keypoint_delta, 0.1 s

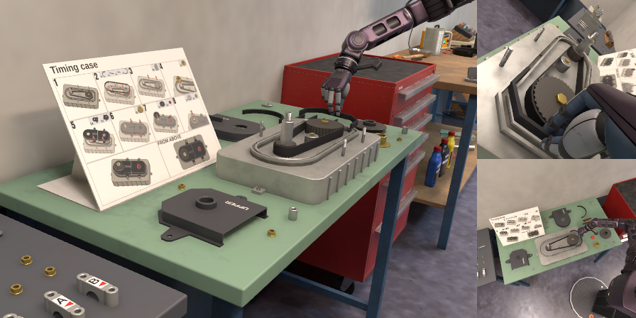R 296 348 1435, 0 100 -1, -58 0 -82, 1, tips 13 31 105, 20 44 106, 5 45 105, -9 36 48, -19 35 44. Base. Camera 455, 2 33 94, 100 -7 0

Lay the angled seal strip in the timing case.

R500509499497499497503499503t502508497i499495498m500497498r500500501l501499500 B500500500
